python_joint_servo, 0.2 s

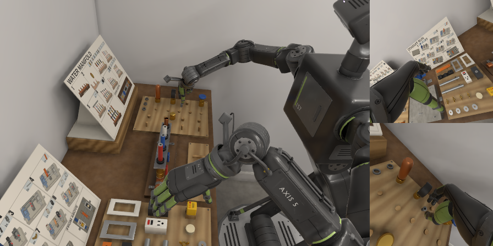R joints 52 63 -68 94 40 -97 118, 445 -476 854, -2 -1 -100, 4 -100 1, 24, tips 15 28 125, 24 66 125, 6 67 126, -10 40 66, -21 39 60. L joints 74 59 -50 107 64 -90 39, 519 298 1113, 0 0 -100, -100 0 0, 96, tips 15 12 123, 21 -106 124, 4 -106 125, -13 -107 122, -28 -104 102. Torso joints 448. Base. Camera 584 650 1635, -11 -76 -64, -99 8 8
right.servo_j([0.900, 1.108, -1.184, 1.647, 0.697, -1.693, 2.059])
right.gripper.move(0.024)
right.move_thumb(0.015, 0.028, 0.125)
right.move_index(0.024, 0.066, 0.125)
right.move_middle(0.006, 0.067, 0.126)
right.move_ring(-0.010, 0.040, 0.066)
right.move_little(-0.021, 0.039, 0.060)
left.servo_j([1.300, 1.022, -0.866, 1.860, 1.124, -1.573, 0.674])
left.gripper.move(0.096)
left.move_thumb(0.015, 0.012, 0.123)
left.move_index(0.021, -0.106, 0.124)
left.move_middle(0.004, -0.106, 0.125)
left.move_ring(-0.013, -0.107, 0.122)
left.move_little(-0.028, -0.104, 0.102)
torso.move(0.448)
base.move(0.000, 0.000, 0.000)

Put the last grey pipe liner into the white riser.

right.servo_j([0.892, 1.107, -1.186, 1.647, 0.689, -1.683, 2.068])
right.gripper.move(0.023)
right.move_thumb(0.015, 0.027, 0.125)
right.move_index(0.023, 0.066, 0.125)
right.move_little(-0.022, 0.039, 0.060)
